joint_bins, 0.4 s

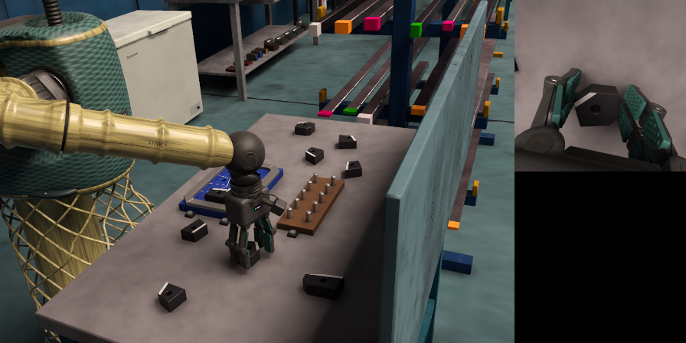R joints 126 56 41 104 -75 -69 64, 720 -401 29, 0 0 -100, -47 -89 0, 60. Torso joints 579. Base. Camera 1035 -1237 687, -29 84 -47, 95 29 -8

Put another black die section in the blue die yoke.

144 129 130 147 131 118 144 110 129 128 128 128
